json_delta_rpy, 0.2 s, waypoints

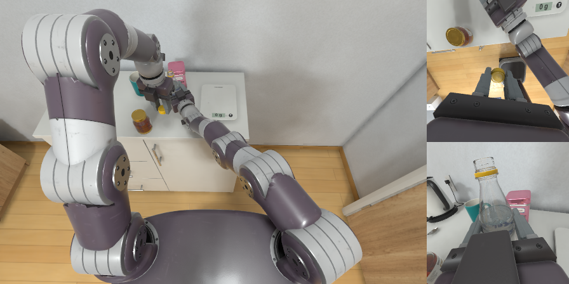R 707 193 113, 86 51 -5, 51 -86 1, 63. L 484 179 244, 1 0 -100, -29 -96 0, 30. Camera 12 3 805, 52 1 -85, 2 -100 0

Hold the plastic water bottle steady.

{"right": {"position": {"x": 0.2, "y": 0.0, "z": -0.5}, "rotation": {"roll": 0.2, "pitch": -0.1, "yaw": 0.0}, "grip": 0.63}, "left": {"position": {"x": 0.0, "y": -0.2, "z": 0.1}, "grip": 0.21}}
